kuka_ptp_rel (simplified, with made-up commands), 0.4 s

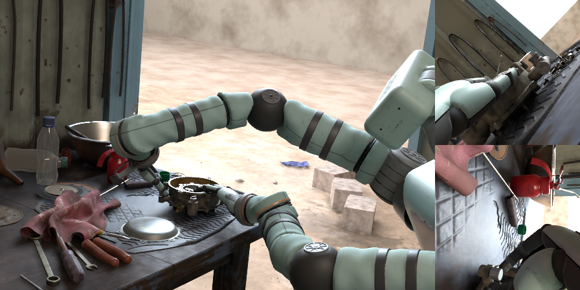R joints 136 59 -122 59 148 -145 138, 641 -415 48, -60 -13 -79, 20 -98 1, 8, tips 13 25 104, 13 53 105, 6 36 62. L joints 113 0 -74 72 21 -46 85, 530 -367 7, 33 -54 -77, -41 66 -63, 21, tips 58 -74 73, 26 -105 95, 4 -110 101. Torso joints 19. Camera 803 1079 545, -18 -95 -25, -98 16 9

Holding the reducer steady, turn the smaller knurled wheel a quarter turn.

R: PTP_REL {A1 -0.05, A2 0.47, A3 0.50, A4 0.98, A5 -1.05, A6 0.49, A7 -0.37}
R: GRIP(7.9)
L: PTP_REL {A1 0.98, A2 -0.28, A3 -0.62, A4 -0.78, A5 3.30, A6 -0.51, A7 -1.22}
L: GRIP(7.7)
L: SET_index({index_x -0.9, index_y 1.1, index_z 0.7})
L: SET_middle({middle_x 0.3, middle_y -1.3, middle_z -0.1})
